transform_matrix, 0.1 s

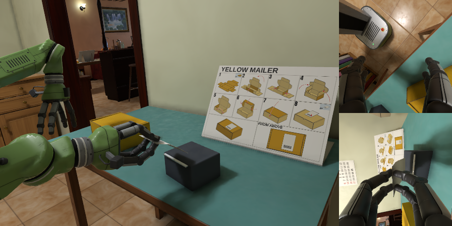R 537 -197 153, 97 -15 -18, -18 2 -98, 0, tips 19 -10 148, 18 3 144, -18 3 144, -18 -10 147. L 475 214 125, -16 -13 -98, 76 62 -21, 126, tips 18 74 147, 18 -74 147, -18 -74 146, -18 74 147. Base. Camera 196 -623 388, 67 68 -29, 70 -71 -8
right matrix: -0.150 -0.176 0.973 0.537 -0.989 0.024 -0.148 -0.197 0.002 -0.984 -0.178 0.153; gripper: 0.000; thumb: 0.019 -0.010 0.148; index: 0.018 0.003 0.144; middle: -0.018 0.003 0.144; ring: -0.018 -0.010 0.147
left matrix: -0.634 0.757 -0.160 0.475 0.774 0.620 -0.129 0.214 0.002 -0.206 -0.979 0.125; gripper: 0.126; thumb: 0.018 0.074 0.147; index: 0.018 -0.074 0.147; middle: -0.018 -0.074 0.146; ring: -0.018 0.074 0.147
base: 0.000 0.000 0.000

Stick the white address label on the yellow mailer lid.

right matrix: -0.150 -0.172 0.974 0.536 -0.989 0.023 -0.148 -0.197 0.003 -0.985 -0.174 0.156; thumb: 0.019 -0.005 0.146; index: 0.018 0.000 0.143; middle: -0.018 0.001 0.143; ring: -0.018 -0.005 0.145
left matrix: -0.634 0.757 -0.161 0.475 0.774 0.620 -0.130 0.214 0.002 -0.207 -0.978 0.124; index: 0.018 -0.075 0.147
